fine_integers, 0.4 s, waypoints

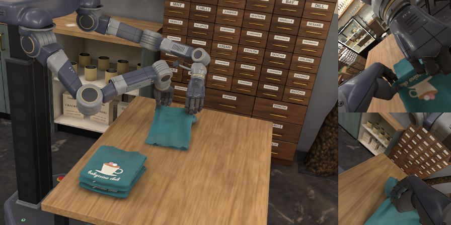R 500 31 905, 0 1 -100, -13 99 1, 0, tips 15 44 121, 22 59 125, 4 60 124, -13 57 122, -27 59 109. L 632 48 907, -1 -1 -100, -12 99 -1, 2, tips 16 -42 123, 22 -59 125, 4 -58 125, -12 -53 121, -28 -55 109. Base. Camera 897 -1461 1642, -20 87 -44, 96 27 9
50011,3062,90481,2020,-31321,-156,9,1550,4429,12117,2164,5871,12466,405,6005,12363,-1268,5675,12154,-2740,5871,10927,63176,4781,90693,1930,-31285,106,225,1610,-4154,12262,2172,-5926,12547,397,-5833,12524,-1229,-5325,12136,-2788,-5462,10944,0,0,0

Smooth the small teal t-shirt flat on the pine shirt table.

50017,3037,91229,2032,-31305,-162,0,1731,5688,11536,2068,4806,12069,418,5774,12273,-1267,5727,12148,-2732,5867,10929,63187,4809,91422,1922,-31280,110,0,1704,-5832,11548,2054,-4583,12050,429,-5258,12287,-1230,-5402,12134,-2780,-5457,10945,-3,11,-1
